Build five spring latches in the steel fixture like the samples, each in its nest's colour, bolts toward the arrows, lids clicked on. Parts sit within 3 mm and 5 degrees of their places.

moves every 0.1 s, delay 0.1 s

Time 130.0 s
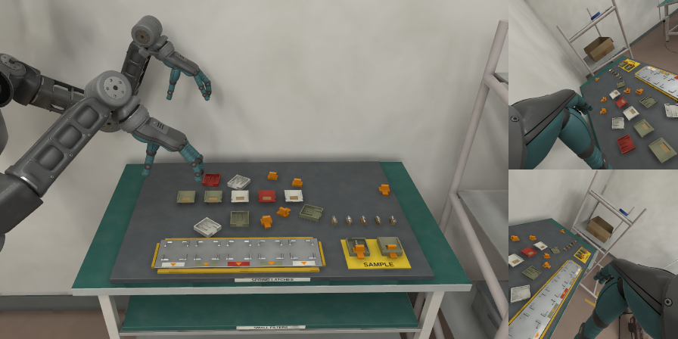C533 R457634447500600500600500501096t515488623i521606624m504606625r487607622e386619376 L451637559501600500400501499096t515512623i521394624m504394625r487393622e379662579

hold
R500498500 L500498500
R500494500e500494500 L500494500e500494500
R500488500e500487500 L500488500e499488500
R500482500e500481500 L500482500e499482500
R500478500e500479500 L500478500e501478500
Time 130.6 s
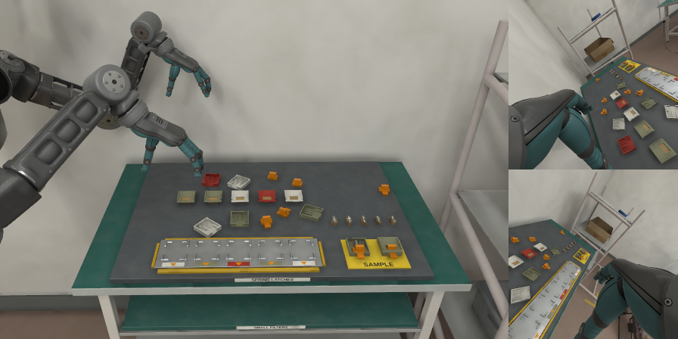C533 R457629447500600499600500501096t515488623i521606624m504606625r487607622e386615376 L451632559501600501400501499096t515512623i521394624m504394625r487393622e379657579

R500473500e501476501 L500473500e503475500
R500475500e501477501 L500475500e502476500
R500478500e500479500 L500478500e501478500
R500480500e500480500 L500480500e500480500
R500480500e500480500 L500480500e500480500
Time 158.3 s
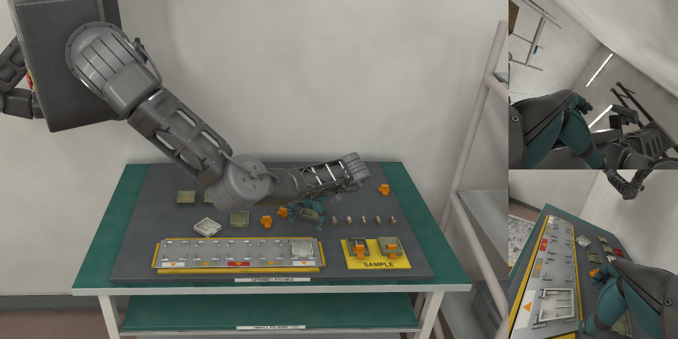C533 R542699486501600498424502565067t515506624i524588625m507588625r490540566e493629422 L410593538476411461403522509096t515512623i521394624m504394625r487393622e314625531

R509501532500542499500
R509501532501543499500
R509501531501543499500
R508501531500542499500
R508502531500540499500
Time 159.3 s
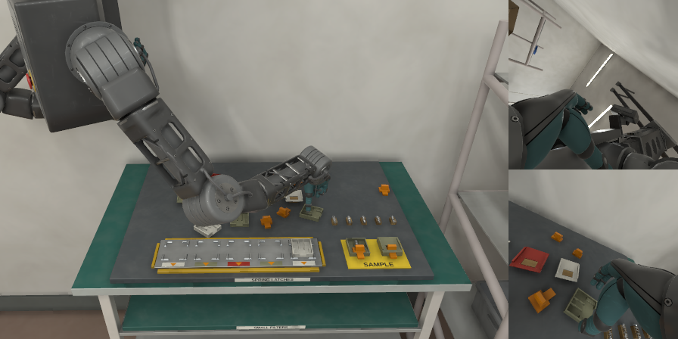C533 R549704513500600499539501592067t515506624i524588625m507588625r490540566e481640427 L410593538476411462403522509096t515512623i521394624m504394625r487393622e314625531

R500509500
R500504500
hold
hold
hold
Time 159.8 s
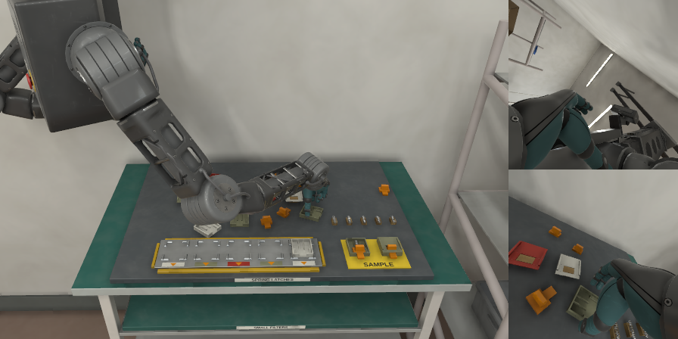C533 R549708513501600499539501592067t515506624i524588625m507588625r490540566e481640428 L410593538476411461403522509096t515512623i521394624m504394625r487393622e314625531

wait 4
R501502500
R501504500501500500500
R501508500
R500512500501500500500
R500510500
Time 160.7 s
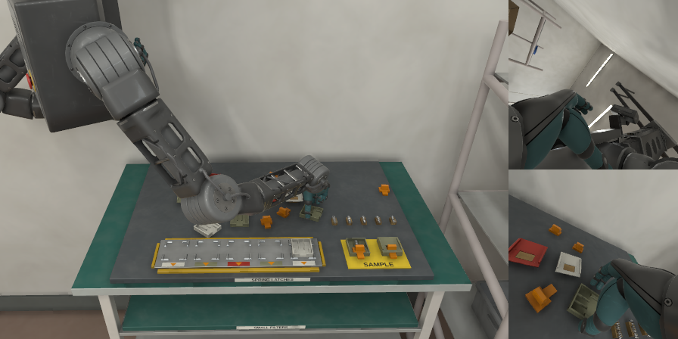C533 R549711513501600500539500592067t515506624i524588625m507588625r490540566e481640429 L410593538476411462403522509096t515512623i521394624m504394625r487393622e314625531

R500507500
hold
hold
hold
Rt500512500i500489500m500488500
hold
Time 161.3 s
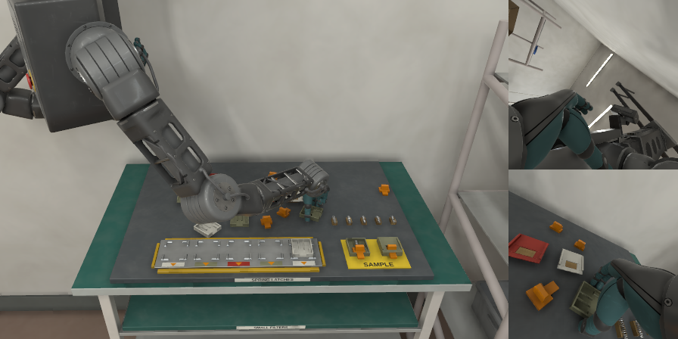C533 R549713513501600500539499592063t515508625i524586626m507586626r490540566e480641429 L410593538476411461403522509096t515512623i521394624m504394625r487393622e314625531

Rt500511500i500489500m500488500
Rt500502500i500501500m499500499
Rt501510499i499498500m499497499r500500498
Rt501519497i499495499m499494497r500500497
Rt501519497i499492499m500491498
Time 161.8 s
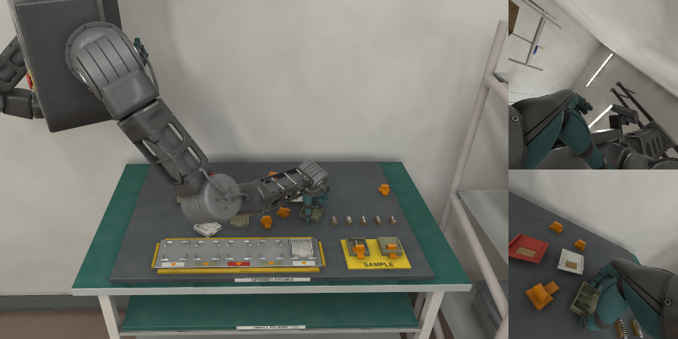C533 R549713513501600500539499592052t516514625i523581626m506581625r490540564e480641429 L410593538476411461403522509096t515512623i521394624m504394625r487393622e314625531

Rt501520496i500488498m500488497r500500497
R500498500m500487498r500500497
R500495500t500520497
R498486497500502500500m500489498r500500497
R494476491500507500500
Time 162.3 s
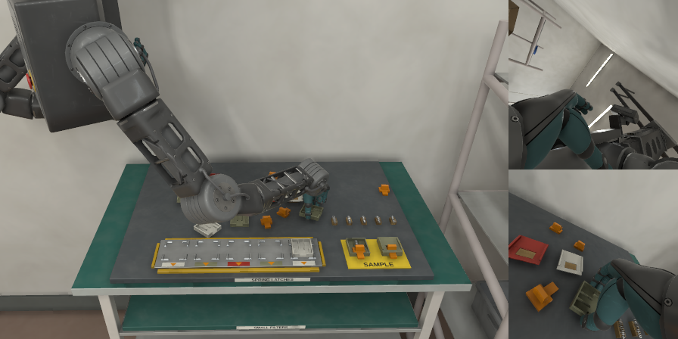C533 R549710513501600500540499592051t515514624i524579625m506579625r490540560e480640428 L410593538476411461403522509096t515512623i521394624m504394625r487393622e314625531

R485471479500515501500t501522496i499490499r500501497
R473474466500525501500
R464481455500534500500
R459490449499539500500r500501498
R458497447499541500500
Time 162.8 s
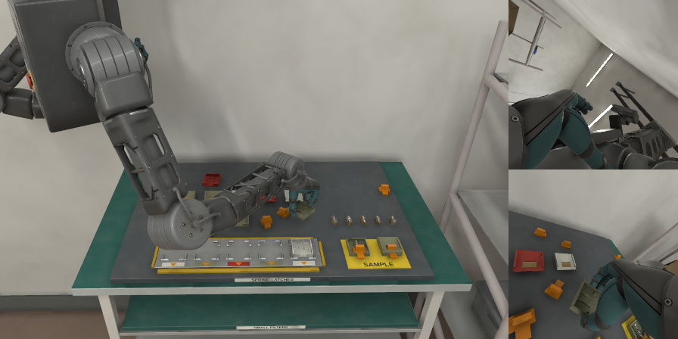C533 R534698495500600500578499563051t515514624i524579625m507579625r490541557e459644408 L410593538476411461403522509096t515512623i521394624m504394625r487393622e314625531

R458500447499542500500
R461504450499539500500
R468509457499532500500
R477515470499523501500
R487518485499512501500
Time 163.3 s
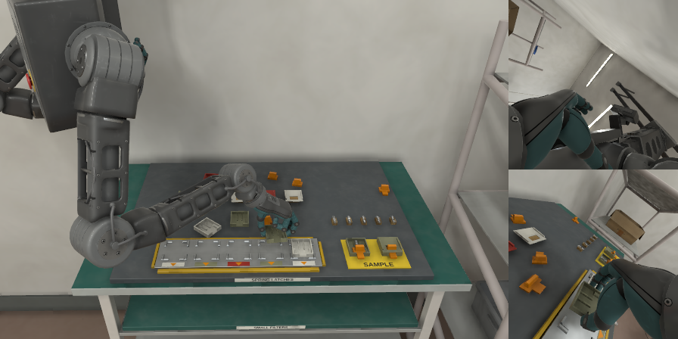C533 R517701471500600501600500506051t515514624i524579625m507579625r490542556e426646406 L410593538476411461403522509096t515512623i521394624m504394625r487393622e314625531

R495517495499505500500
R499511499
hold
hold
hold
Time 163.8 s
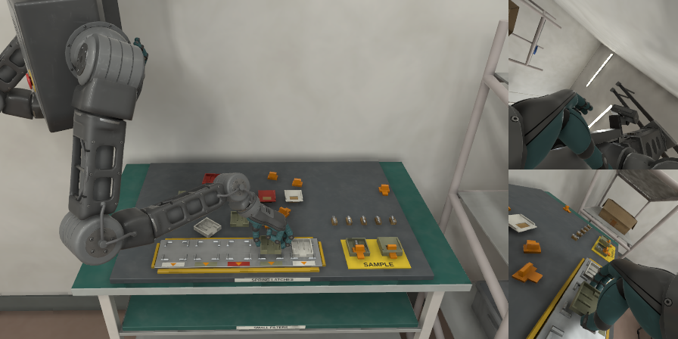C533 R516706470500600500600500502051t515514624i524579625m507579625r490542556e423646408 L410593538476411461403522509096t515512623i521394624m504394625r487393622e314625531

hold
R500501500
Rt502521496r500501500
R500500500
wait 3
R500501501
R500502501
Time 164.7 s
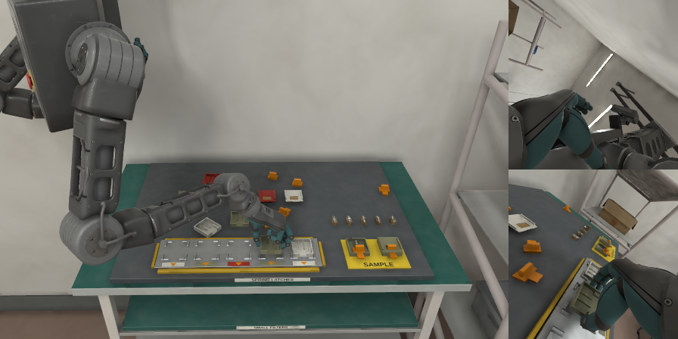C533 R516706470500600500600500502051t515514624i524579625m507579625r490543556e423646408 L410593538476411461403522509096t515512623i521394624m504394625r487393622e314625531

R500504501
R500506501500499499500
R500507501
R500506500
R500504500
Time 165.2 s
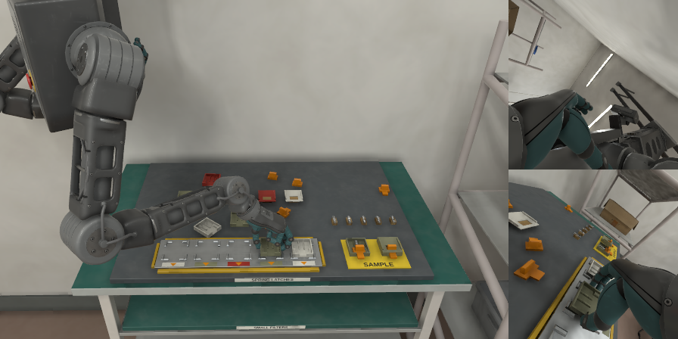C533 R516709470501600500600499503051t515514624i524579625m507579625r490543556e423647409 L410593538476411461403522509096t515512623i521394624m504394625r487393622e314625531

R500503500
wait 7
Rt501511499i499495500m500494499
Rt501500500i500499500m500499500
Rt500498500i500502500m500502500
Rt500496500i500504500m500504500
Rt500493500i500509500m500509500r500499502
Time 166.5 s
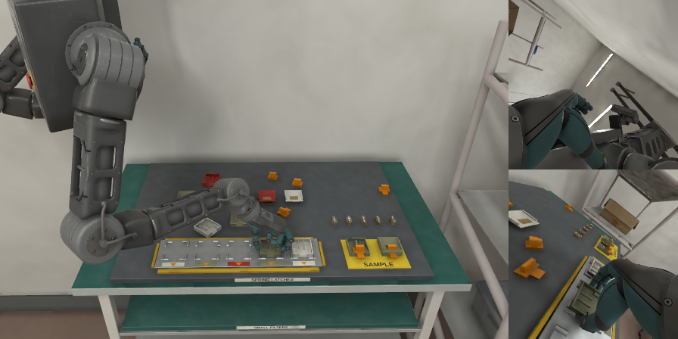C533 R516710470501600500600499503054t515511624i524581625m507581626r490543556e423647409 L410593538476411461403522509096t515512623i521394624m504394625r487393622e314625531

Ri500507500m500507500r500499505
Rt500496500i500504500m500504500r500499506
Rr500499505
R500498500r500499505
R500495500t500501500r500499504
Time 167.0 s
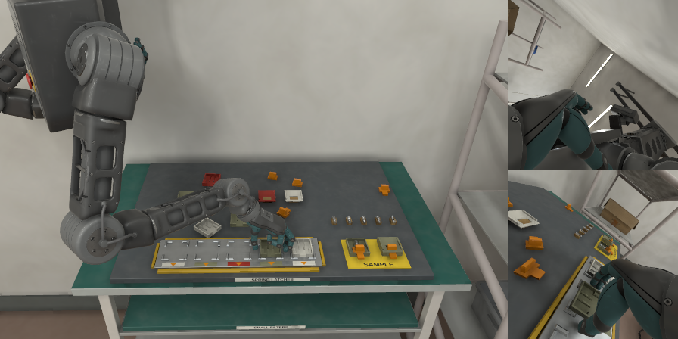C533 R516710470501600500600499503068t515505624i524588625m507588626r490541562e423647409 L410593538476411461403522509096t515512623i521394624m504394625r487393622e314625531

R499488502500498500500r500499503
R497479507500494500500
R492475516500485500500
R486479526500474501500
R481487535500465501500
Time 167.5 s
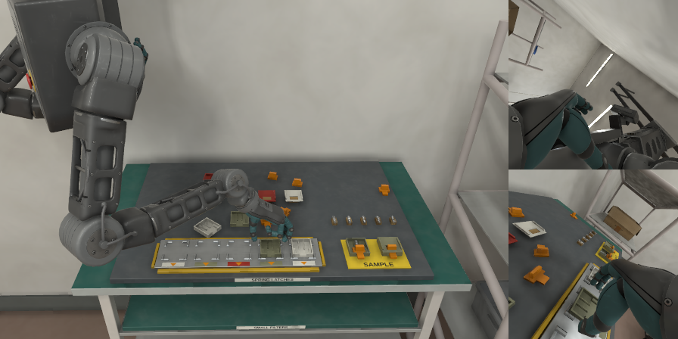C533 R513701475501600500598499518067t515506624i524588625m507588626r490540566e427644403 L410593538476411461403522509096t515512623i521394624m504394625r487393622e314625531

R479494542500459500500
R477498546501457500500
R476500546501456500500
R476500545500456501500
R477500544500456501500
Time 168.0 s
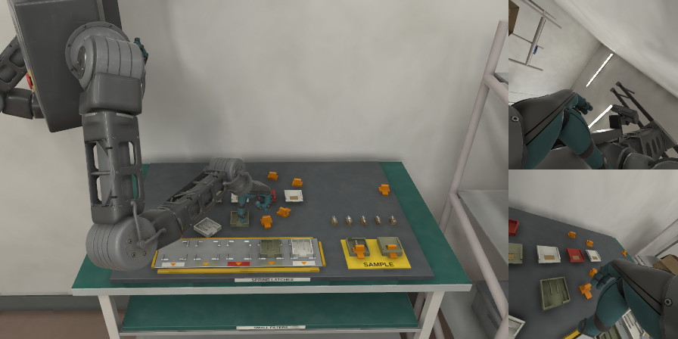C533 R501699497502600499560500580067t515506624i524588625m507588626r490540566e451640396 L410593538476411462403522509096t515512623i521394624m504394625r487393622e314625531

R477500545501456501500
R477500545501456501500
R476499545501456501500
R476499546501456501500
R476499546500456501500
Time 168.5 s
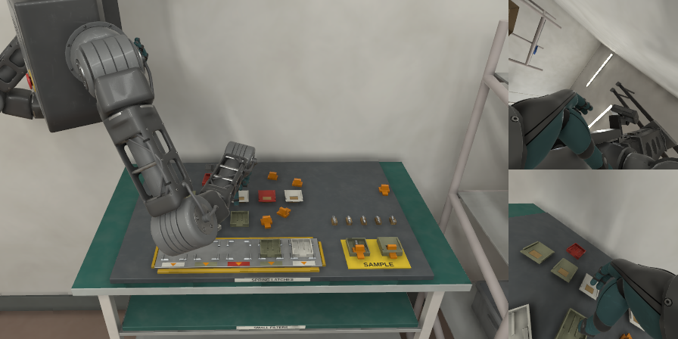C533 R488699520501600500484501599067t515506624i524588625m507588626r490540566e476639413 L410593538476411462403522509096t515512623i521394624m504394625r487393622e314625531

R476499546500456501500e523503564
R476499546501456501500
R475499545501456501500
R477499544500457500500
R477500543500458500500
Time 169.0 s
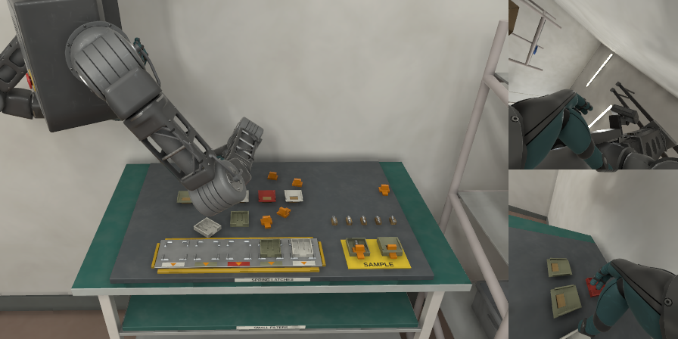C533 R475699544500600500418500557067t515506624i524588625m507588626r490540566e484638450 L410593538476411462403522509096t515512623i521394624m504394625r487393622e314625531

R480504538500463500500
R484511529500472500500
R490517517500482500500e490486542
R495520507500491500500e496489524
R500516502e500493512
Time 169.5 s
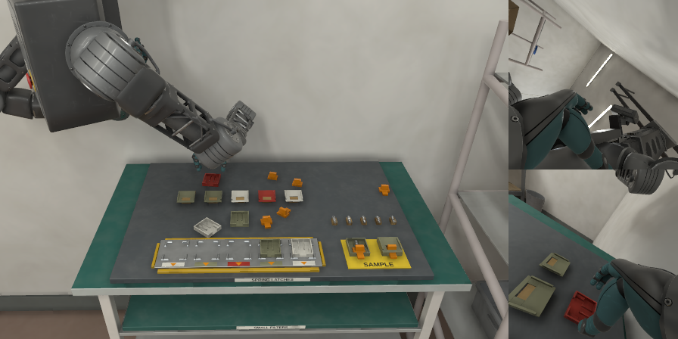C533 R466704559500600500400500509067t515506624i524588625m507588626r490540566e480630478 L410593538476411462403522509096t515512623i521394624m504394625r487393622e314625531

R501510500e501496505
R500505500e501497501
hold
hold
hold
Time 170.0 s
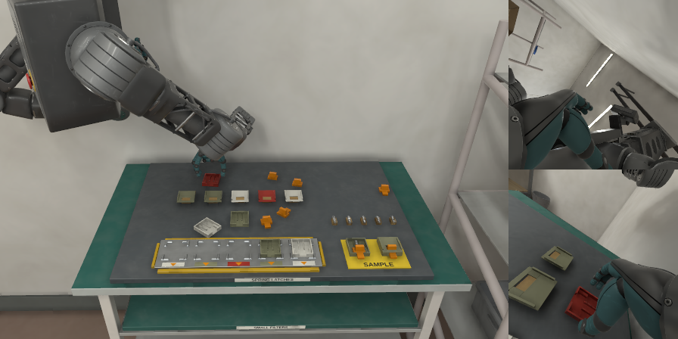C533 R466708559500600500400500508067t515506624i524588625m507588626r490540566e480628480 L410593538476411461403522509096t515512623i521394624m504394625r487393622e314625531

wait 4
R500502500
R500505500e501498502
R500510500e501496505
R501513500e499495507
R500511500e498496507
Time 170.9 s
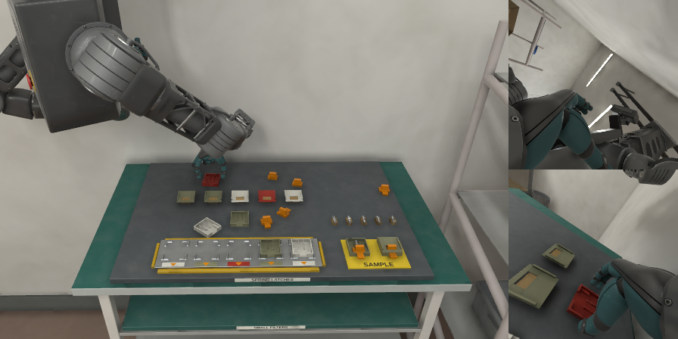C533 R467712559500600500400500508067t515506624i524588625m507588626r490540566e480627482 L410593538476411461403522509096t515512623i521394624m504394625r487393622e314625531

R500507501e498496505
hold
R500501500
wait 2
Rt500506500i500494500m499494500
Rt500512500i500488500m499488500
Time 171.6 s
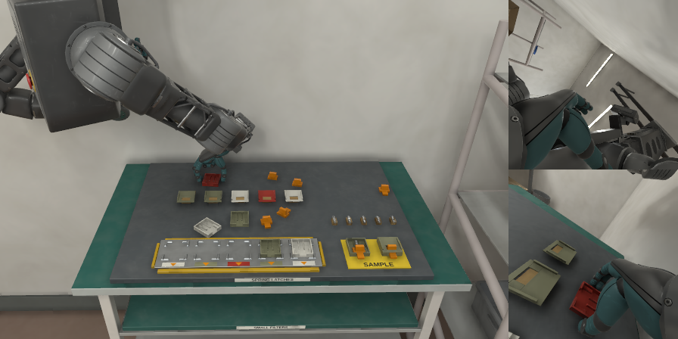C533 R467714559500600500400500508067t515506624i524588625m507588626r490540566e479626483 L410593538476411461403522509096t515512623i521394624m504394625r487393622e314625531

Rt500512500i500488500m500488500
Rt500503500i500499500m500499500
Rt500510499i499499500m500498499r500500499
Rt501518498i499495499m500495498r500500497
Rt501520497i499491499m500491497
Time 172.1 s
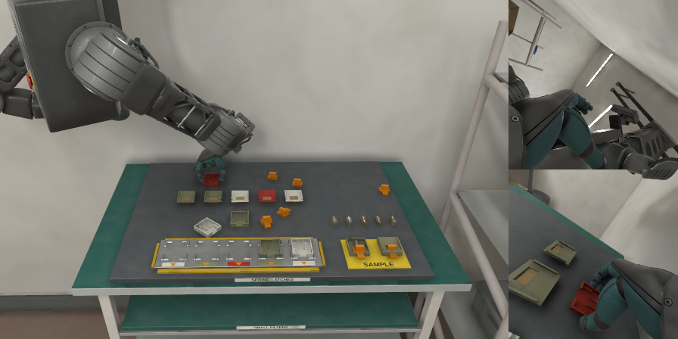C533 R467714559500600500400500508052t515514624i524581626m506581626r490540565e479626483 L410593538476411461403522509096t515512623i521394624m504394625r487393622e314625531

Rt501520497i499488499m500488498r500500497
Rm500488498r500500497
R500497500
R500492499t501521496r500500497
R503481494
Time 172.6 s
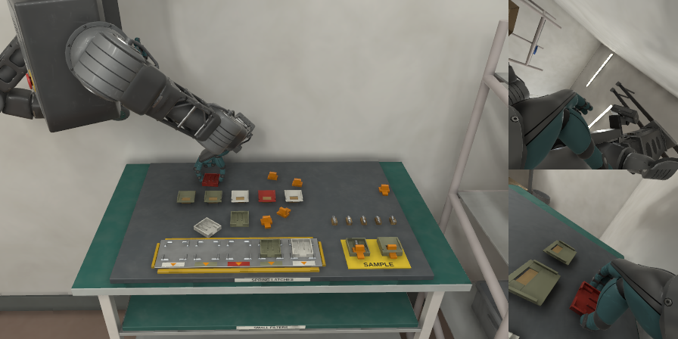C533 R466713559500600500400500508051t515514624i523580626m506580625r490540561e480626482 L410593538476411461403522509096t515512623i521394624m504394625r487393622e314625531

R505473485r500501497
R510471469500499500500
R514474454500498500500
R517483443500498500500r500501499e530495441
R518493438500498500500e524494440
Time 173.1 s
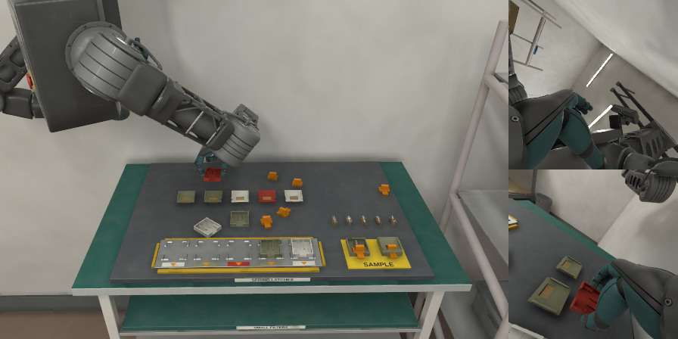C533 R471700544501600500400501507051t515514624i523580626m507580626r490541557e496625459 L410593538476411461403522509096t515512623i521394624m504394625r487393622e314625531

R518498436500498501500e517493440
R518500435499498501500r500501499
R518501436499498500500
R518501436499497500500
R518500436
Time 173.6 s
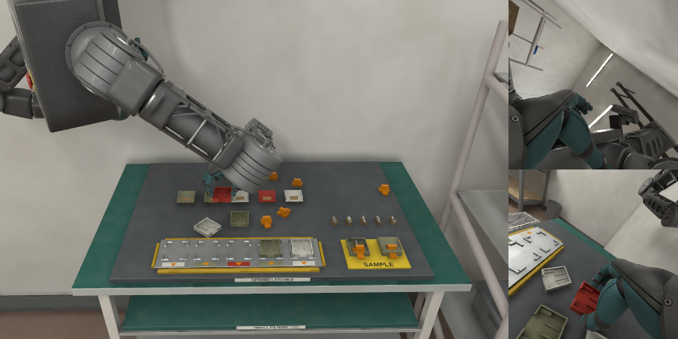C533 R481699510501600500400501503050t515514624i523580626m507580626r490543556e502620428 L410593538476411461403522509096t515512623i521394624m504394625r487393622e314625531

R519500436500498501500
R519501437500498500500e497478453
R517503440499498500500
R514508450
R510513463
